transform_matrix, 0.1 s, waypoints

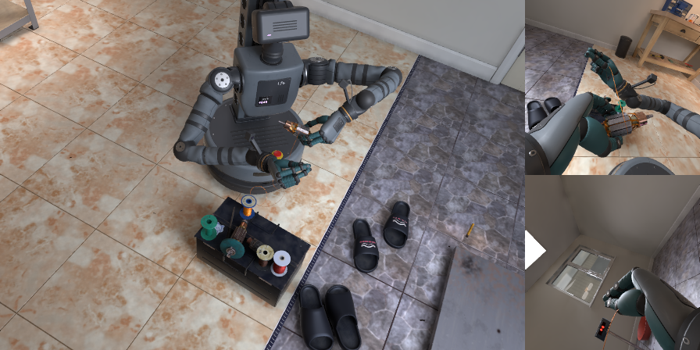R 527 -38 597, 39 79 47, 87 -48 9, 0, tips 16 44 125, 25 49 125, 7 47 126, -10 43 56, -22 42 51. L 345 33 546, -47 -63 -62, -85 52 12, 34, tips 13 -22 124, 23 -72 125, 6 -70 125, -10 -43 56, -22 -42 51. Camera 1254 -508 1595, -57 26 -78, 29 95 11
right matrix: -0.295 0.871 0.394 0.527 -0.373 -0.484 0.791 -0.038 0.880 0.087 0.468 0.597; gripper: 0.000; thumb: 0.016 0.044 0.125; index: 0.025 0.049 0.125; middle: 0.007 0.047 0.126; ring: -0.010 0.043 0.056; little: -0.022 0.042 0.051
left matrix: -0.246 -0.848 -0.469 0.345 -0.578 0.517 -0.631 0.033 0.778 0.116 -0.617 0.546; gripper: 0.034; thumb: 0.013 -0.022 0.124; index: 0.023 -0.072 0.125; middle: 0.006 -0.070 0.125; ring: -0.010 -0.043 0.056; little: -0.022 -0.042 0.051

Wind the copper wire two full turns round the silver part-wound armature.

right matrix: -0.224 0.843 0.490 0.538 -0.572 -0.521 0.634 -0.052 0.789 -0.138 0.598 0.592; thumb: 0.016 0.057 0.121; index: 0.022 0.042 0.122; middle: 0.006 0.042 0.123; ring: -0.010 0.042 0.056; little: -0.022 0.041 0.051
left matrix: -0.172 -0.880 -0.442 0.354 -0.401 0.472 -0.785 0.030 0.900 0.042 -0.434 0.586; gripper: 0.020; thumb: 0.015 -0.056 0.112; index: 0.021 -0.054 0.120; middle: 0.006 -0.053 0.119; ring: -0.011 -0.043 0.056; little: -0.021 -0.041 0.052
